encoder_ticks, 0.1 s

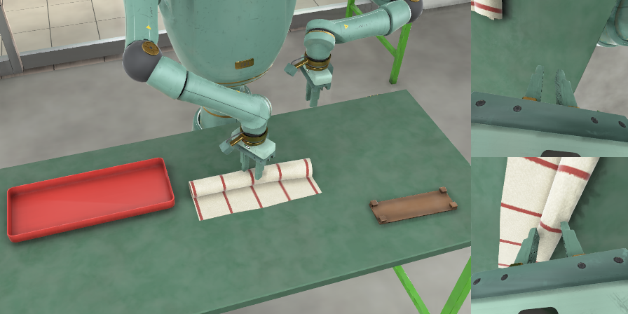R joints 87 21 -116 91 -119 73 -63, 442 -98 52, -1 -1 -100, -89 -45 1, 36. L joints 69 40 -86 128 104 -112 28, 325 133 139, -1 0 -100, -99 10 1, 20. Torso joints 379. Base. Camera 1360 -516 1104, -66 27 -70, 37 93 0
3036,2289,727,3086,688,2876,1334,36,2838,2503,1070,3506,3232,771,2363,20,379,0,0,2048

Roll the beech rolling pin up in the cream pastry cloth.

3032,2275,739,3006,729,2871,1260,36,2838,2503,1070,3505,3233,771,2363,20,379,0,0,2048
